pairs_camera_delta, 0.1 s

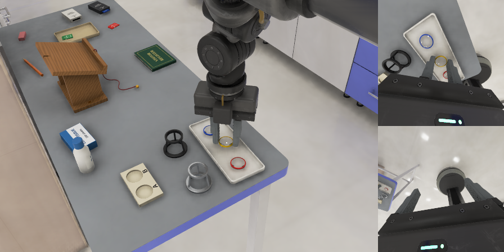R 567 -164 470, 6 73 68, 97 13 -23, 110. L 74 24 764, 6 73 68, 97 13 -23, 29. Camera 567, -6 -73 -68

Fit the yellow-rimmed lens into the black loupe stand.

R: position x=+0 y=+0 z=+0 | L: position x=-7 y=-16 z=-16 rotation rx=+0.0 ry=+0.0 rz=+0.0 grip=-3
